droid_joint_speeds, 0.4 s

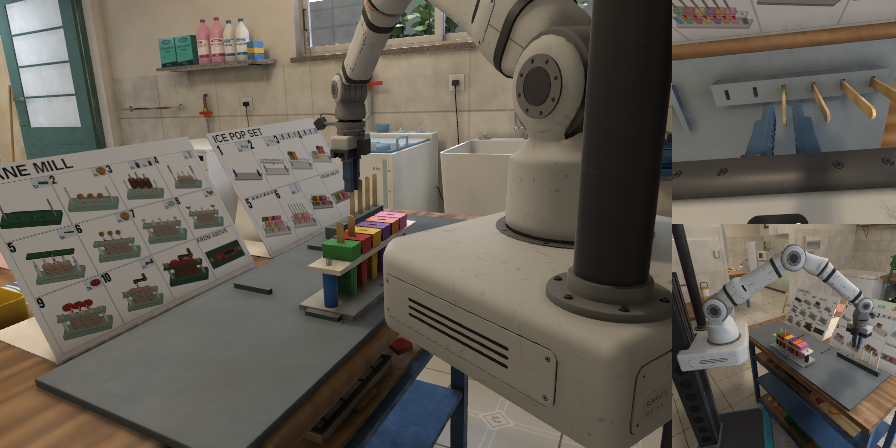R joints 10 54 74 1 50 -39, 717 -118 938, 3 1 -100, 47 -88 1, 17. Torso joints 589. Base. Camera -287 516 1171, 83 -49 -26, -52 -86 -5

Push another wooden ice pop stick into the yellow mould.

[0.00, 0.02, 0.00, 0.00, -0.01, 0.00, 0.85, 0.000, 0.000, 0.000, 0.000]
